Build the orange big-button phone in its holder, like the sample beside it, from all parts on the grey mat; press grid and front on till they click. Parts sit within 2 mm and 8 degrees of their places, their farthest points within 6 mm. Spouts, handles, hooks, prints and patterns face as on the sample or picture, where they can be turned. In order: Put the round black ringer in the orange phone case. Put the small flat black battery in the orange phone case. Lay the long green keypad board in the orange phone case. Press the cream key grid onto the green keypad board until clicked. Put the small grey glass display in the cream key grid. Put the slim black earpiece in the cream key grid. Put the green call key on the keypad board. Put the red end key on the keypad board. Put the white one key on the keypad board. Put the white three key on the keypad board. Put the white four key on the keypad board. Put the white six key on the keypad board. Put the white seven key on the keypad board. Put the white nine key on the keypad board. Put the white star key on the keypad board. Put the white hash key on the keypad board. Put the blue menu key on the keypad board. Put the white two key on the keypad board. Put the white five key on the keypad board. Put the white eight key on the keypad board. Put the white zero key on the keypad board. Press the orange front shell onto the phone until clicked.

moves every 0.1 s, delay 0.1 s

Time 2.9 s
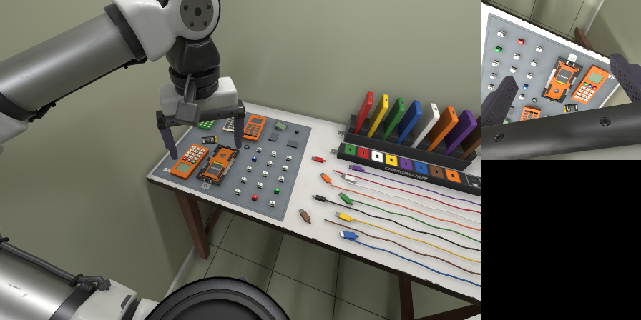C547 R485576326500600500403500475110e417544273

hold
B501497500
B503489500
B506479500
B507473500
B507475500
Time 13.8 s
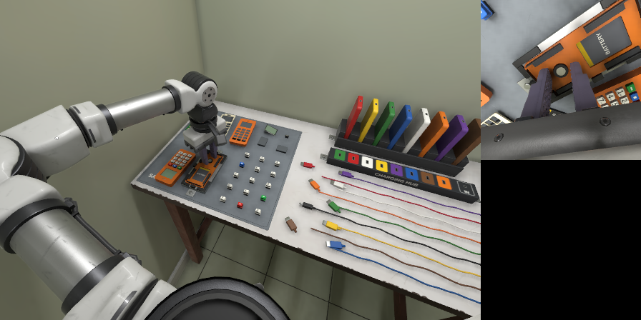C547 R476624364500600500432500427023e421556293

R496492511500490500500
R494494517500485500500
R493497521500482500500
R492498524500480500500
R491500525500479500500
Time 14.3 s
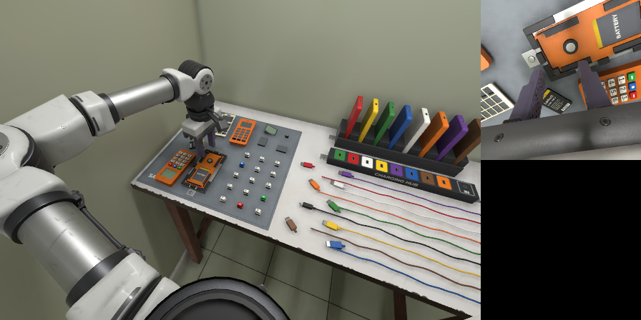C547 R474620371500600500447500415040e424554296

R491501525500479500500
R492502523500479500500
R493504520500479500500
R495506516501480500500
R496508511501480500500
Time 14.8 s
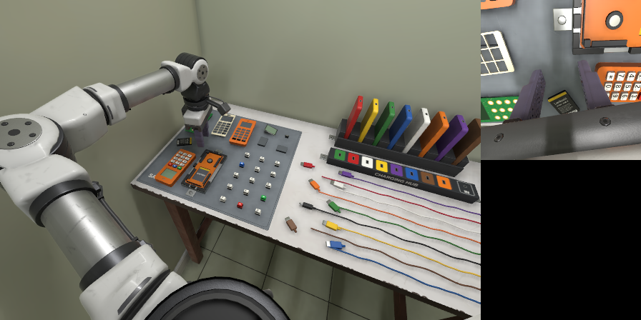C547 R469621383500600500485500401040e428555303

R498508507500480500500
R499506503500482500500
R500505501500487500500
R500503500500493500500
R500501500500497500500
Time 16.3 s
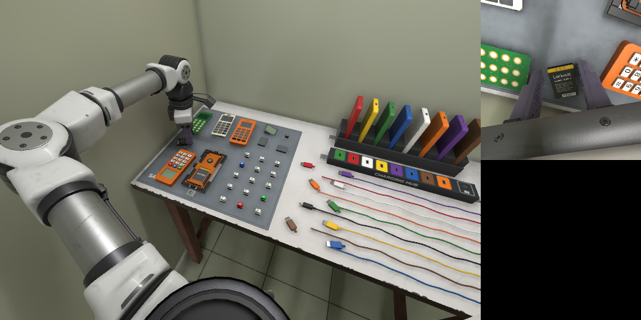C547 R456625389500600500515500401040e429558304

R499500500
hold
hold
R501504500
R502507500
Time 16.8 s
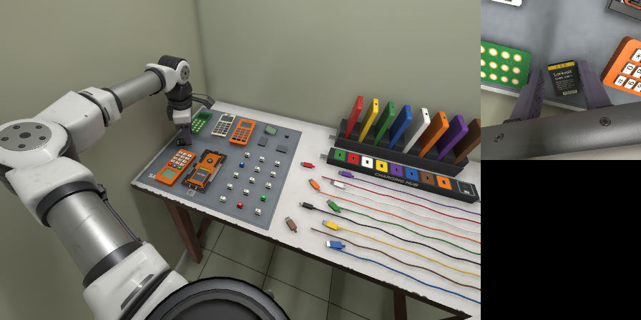C547 R456625389499600501515501401040e428558304

R502508500499501500500
R501506500
R500504500
hold
hold
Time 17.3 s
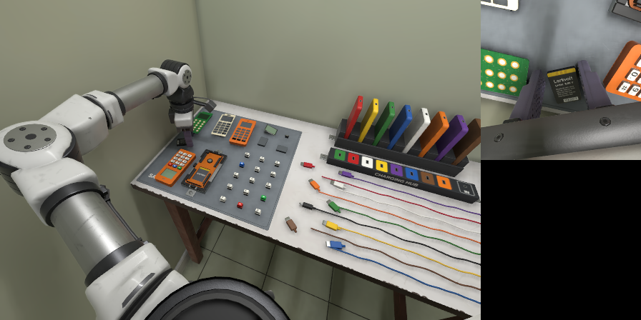C547 R456628390499600500514500401040e429559305

R500500500500500500488
hold
hold
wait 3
R500499500500500500495
R500497500
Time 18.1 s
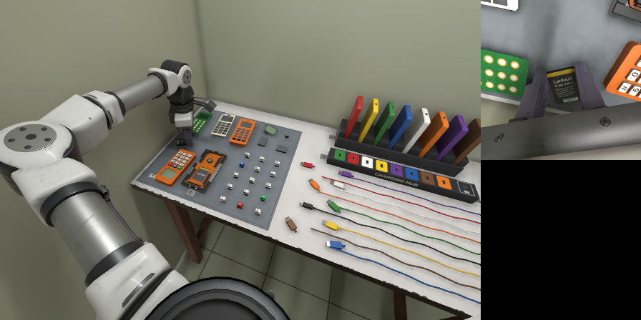C547 R456628390499600500514500401032e429559305

R500493499
R500489499
R502485496500497500500
R505484491500492500500
R508486483500487500500
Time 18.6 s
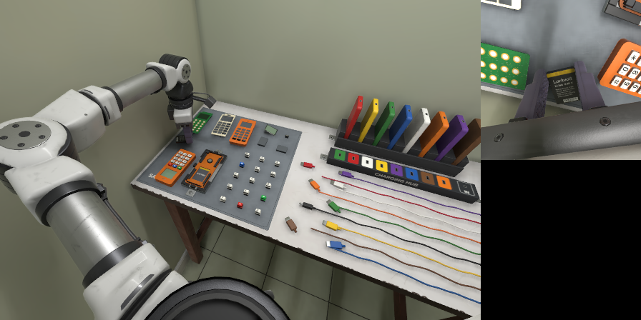C547 R457623388499600500516500401032e429557304

R511490476500483500500
R513495473500480500500
R514498471500479499500e493484482
R514500471500479499500e492491483
R514500471500480500500e489501484
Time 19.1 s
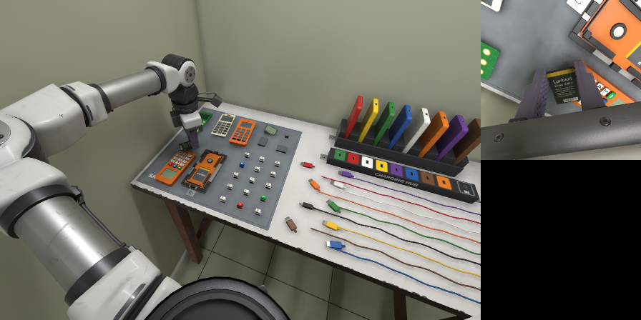C547 R462620378499600500543501410032e425550296

R514501471499480500500e490502485
R514500471499479500500e492499486
R513501473500479500500e491504487
R512502475500479500500e491506488
R510505480500479499500
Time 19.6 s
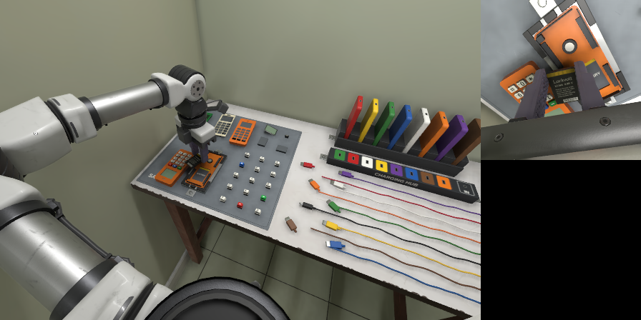C547 R469620363499600500572501431032e420550289

R508507485500479499500
R505508491500481500500
R502507495499484500500
R501504499499489500500
R500502500500495500500
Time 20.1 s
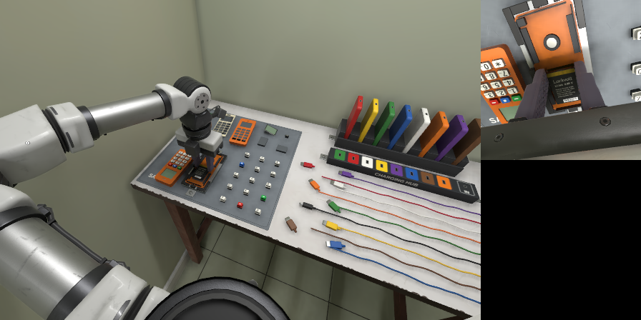C547 R473623356500600500592500461032e419550286

hold
hold
hold
R499503500500501500500
R498505500500502499500
R499506500
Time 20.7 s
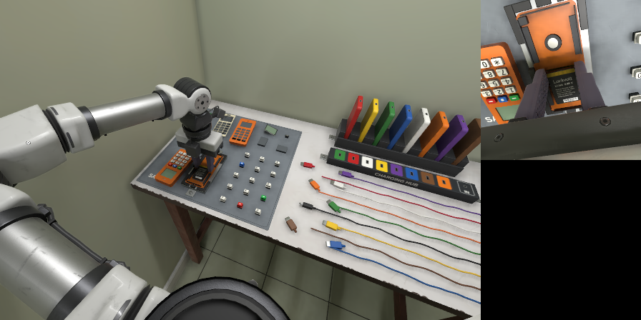C547 R473624356499600500593501463032e419550286

R499504500500500500510
R500504500500500500506
hold
hold
R498502501
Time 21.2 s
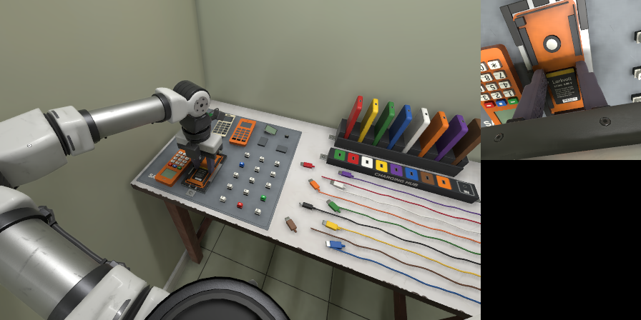C547 R473625356500600500592500462042e419551286

hold
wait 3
R499495501
R498489504500500500525
R495485520
R493487538500499500500
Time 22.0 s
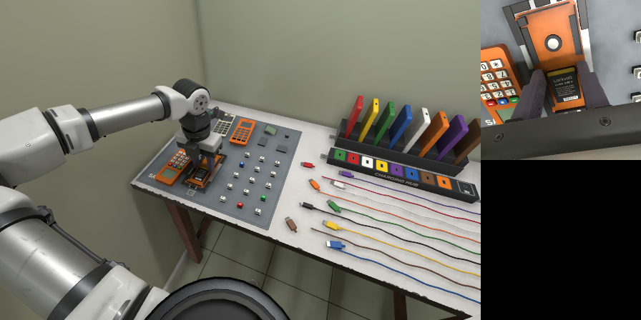C548 R472623357500600500592500462038e419550286

R491493552
R489498557500499500500
R489500559500499501500
R489500560500499501500
R489501560501498501500
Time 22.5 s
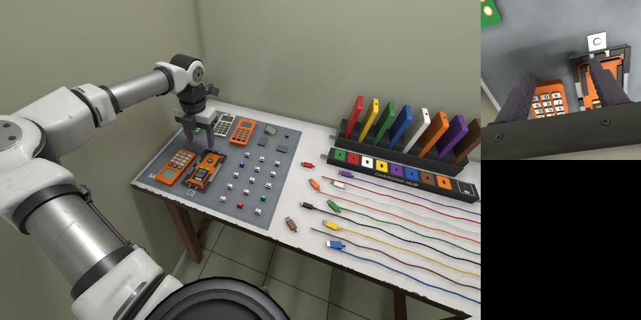C547 R468620378501600500593499463063e427553301

R489501559
R489502557501499500500
R491505551501499500500
R493509535
R496511519501499501500
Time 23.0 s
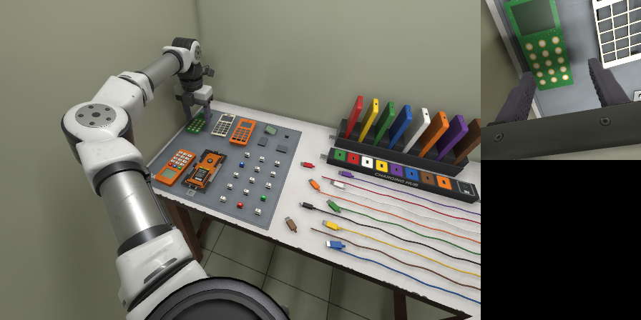C547 R462621409501600499594499465063e446561321

R498508508
hold
hold
hold
hold
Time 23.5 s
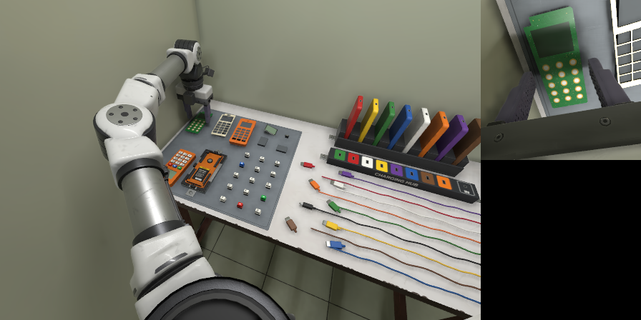C547 R461624414500600500594500466063e451564325

hold
R499504500
R499507500
R499509500
R500507500
hold
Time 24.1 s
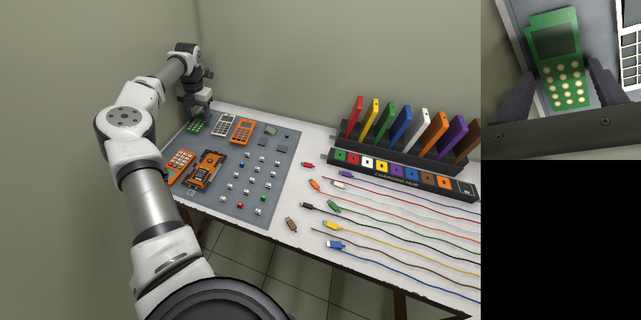C547 R461626414500600500594500466063e450565325

R500502500
hold
R500501500500500500484
hold
hold
hold
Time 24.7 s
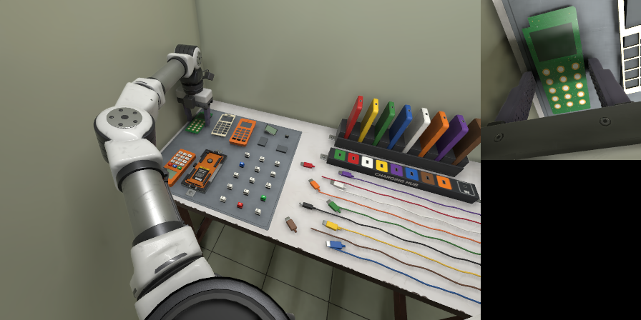C547 R461627414500600500594500466059e450566325

hold
hold
R500496500
R501489500
R502484491
R505483474
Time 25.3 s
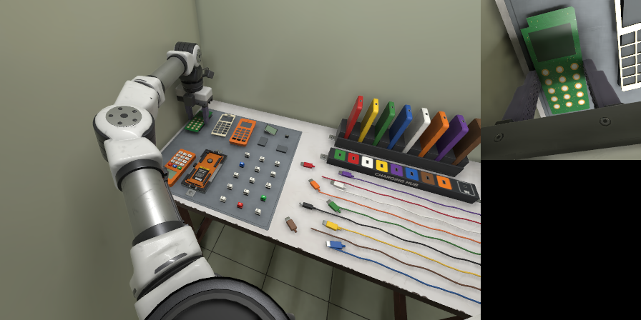C548 R461625414500600500594500466052e450565324

R507486458501501500500
R510492447501501500500
R512498442501501500500
R513500441
R512500441500501500500
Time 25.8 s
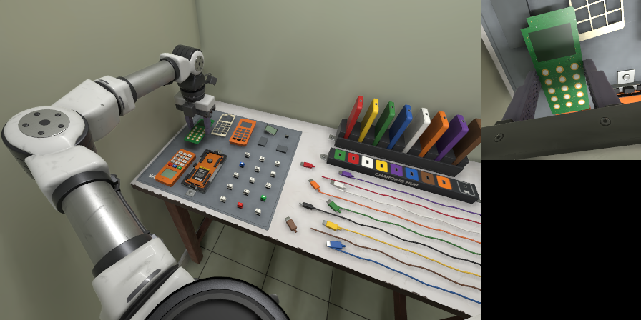C547 R466620391499600503594502465052e433556309

R512500441501501500500
R512501443
R511501446500501500500
R509503457500502500500
R506505471
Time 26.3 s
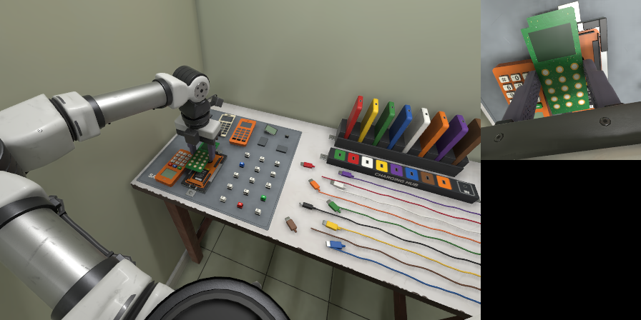C547 R471620363498600505593503463052e421549290

R503505485
R501503494500500499500
hold
hold
hold
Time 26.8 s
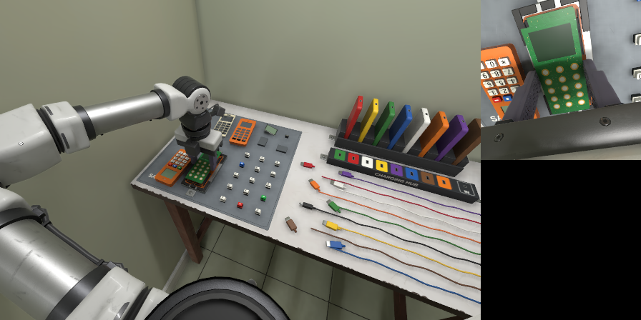C547 R473622357499600505593503463052e419548284

R500503500
R501505500
R501505498501500500500
R501502497
R500501497499500499500
R500502499497500498500
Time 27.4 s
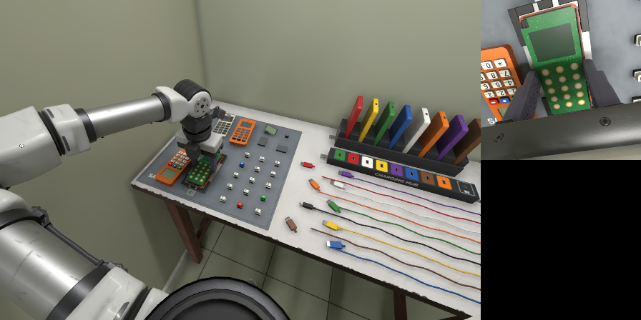C548 R473623357499600506593503463052e419549284

R500503500496500499500
R500502501497500500500
R500504501498500501500
R500505500
R500503500
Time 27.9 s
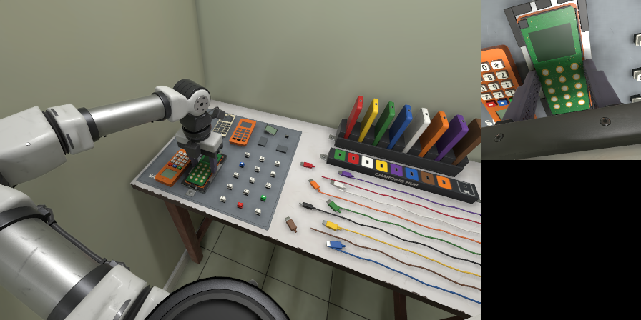C547 R473624357500600501593500463052e419550286

R500501500499500499510
hold
hold
hold
hold
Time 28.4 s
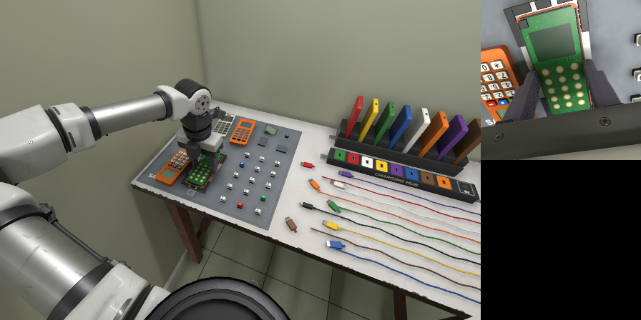C547 R473624357499600500593501462052e419550287

hold
hold
hold
R499495501
R500490504
R504488518501499500500
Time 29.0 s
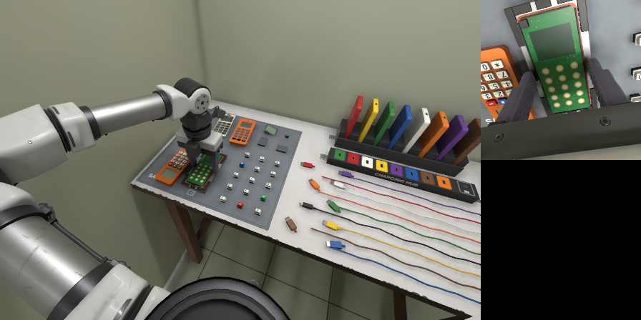C547 R473623357500600500593500463062e419550286

R507491535
R510495548500498500500
R511499553500497500500
R512500555500497500500
R512500556500497500500
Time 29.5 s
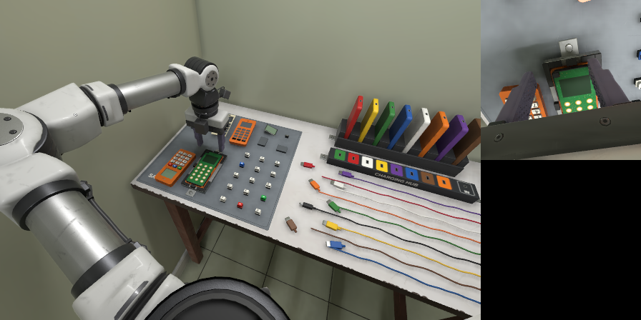C548 R476620374500600500594500465062e427551299

R512500556500497500500
R512501555501497500500
R512503551501497501500
R510504546501497501500
R507508532501497500500
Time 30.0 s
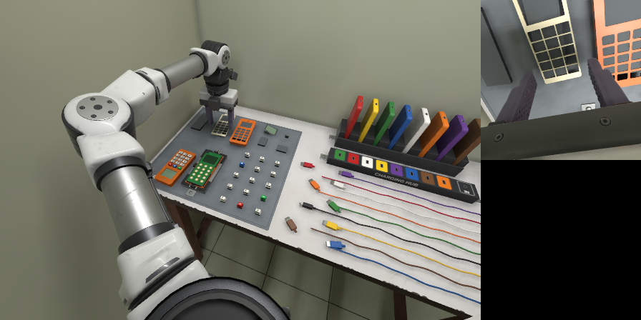C547 R482620401500600500595500470062e445557320

R503510517
R500507507501499500500
hold
hold
hold
R499504500
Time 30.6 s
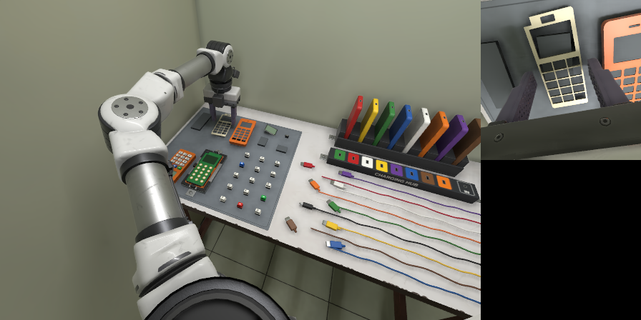C547 R484623410500600500596500473062e454561326

R499508501
R500509501
R500507501
R500504500
hold
